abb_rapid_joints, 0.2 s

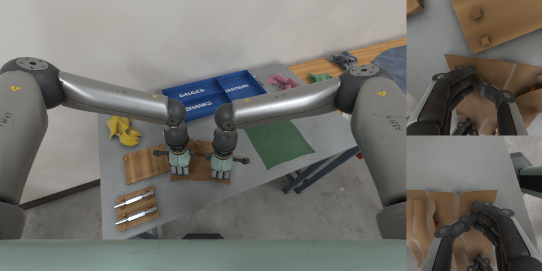R joints 86 19 -114 106 -67 -8 1, 415 -66 16, -4 0 -100, -100 9 4, 0, tips 0 -3 141, 23 4 144, 0 10 145, -23 3 144. L joints 89 20 -118 105 -64 -5 -12, 432 85 16, -5 0 -100, 99 -9 -5, 0, tips 0 5 142, 23 -7 145, 0 -9 145, -23 -7 145. Torso joints 821. Base. Head 0 54. Camera 127 0 678, 58 0 -81, 0 -100 0
T_ROB_R: MoveAbsJ [86.2,19.3,-113.9,106.5,-66.7,-8.3,0.9], vmax, fine, tool0;
T_ROB_R: g_MoveTo 0.0;
T_ROB_R: Set_thumb [0.0,-2.5,141.3];
T_ROB_R: Set_index [23.0,4.4,144.4];
T_ROB_R: Set_middle [0.0,10.4,144.8];
T_ROB_R: Set_ring [-23.0,3.4,144.3];
T_ROB_L: MoveAbsJ [89.2,20.3,-117.6,104.8,-63.7,-5.0,-12.3], vmax, fine, tool0;
T_ROB_L: g_MoveTo 0.0;
T_ROB_L: Set_thumb [0.0,4.9,141.5];
T_ROB_L: Set_index [23.0,-7.2,144.8];
T_ROB_L: Set_middle [0.0,-9.2,145.1];
T_ROB_L: Set_ring [-23.0,-7.2,144.9];
Set_torso [821.3];
Set_base [0.0,0.0,0.0];
Set_head [0.0,54.4];

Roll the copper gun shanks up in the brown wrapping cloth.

T_ROB_R: MoveAbsJ [86.2,19.2,-114.0,106.1,-66.7,-8.4,0.8], vmax, fine, tool0;
T_ROB_R: Set_thumb [0.0,19.5,126.4];
T_ROB_R: Set_index [23.0,-7.8,138.7];
T_ROB_R: Set_middle [0.0,-2.9,139.8];
T_ROB_R: Set_ring [-23.0,-8.6,138.6];
T_ROB_L: MoveAbsJ [89.1,20.3,-117.7,104.7,-63.5,-5.2,-12.4], vmax, fine, tool0;
T_ROB_L: Set_thumb [0.0,-18.1,126.6];
T_ROB_L: Set_index [23.0,5.8,138.8];
T_ROB_L: Set_middle [0.0,5.8,139.1];
T_ROB_L: Set_ring [-23.0,5.8,138.9];
Set_base [0.0,0.1,0.0];
Set_head [-0.2,54.4];
